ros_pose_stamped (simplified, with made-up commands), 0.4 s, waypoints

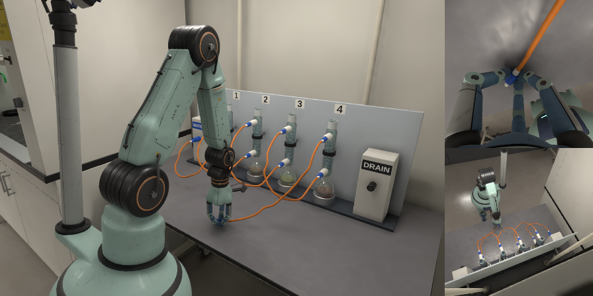R 296 16 25, -1 1 -100, -86 -51 0, 7, tips 0 -24 145, 4 2 147, -5 2 147. Base. Camera -368 -545 629, 72 59 -35, 63 -77 -1
pose: {position: {x: 0.2955, y: 0.0160, z: 0.0253}, orientation: {x: -0.868, y: 0.496, z: 0.006, w: 0.005}}
gripper: {position: 0.0065}
thumb: {thumb_x: 0.0000, thumb_y: -0.0237, thumb_z: 0.1449}
index: {index_x: 0.0040, index_y: 0.0021, index_z: 0.1470}
middle: {middle_x: -0.0052, middle_y: 0.0020, middle_z: 0.1469}
base: {forward: 0.0000, left: 0.0000, turn_left: 0.000}

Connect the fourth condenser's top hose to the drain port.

pose: {position: {x: 0.2962, y: -0.0478, z: 0.1098}, orientation: {x: -0.953, y: 0.302, z: 0.010, w: 0.008}}
gripper: {position: 0.0465}
thumb: {thumb_x: 0.0000, thumb_y: 0.0093, thumb_z: 0.1248}
index: {index_x: -0.0366, index_y: -0.0213, index_z: 0.0971}
middle: {middle_x: 0.0367, middle_y: -0.0205, middle_z: 0.0978}
base: {forward: 0.0001, left: 0.0000, turn_left: 0.000}
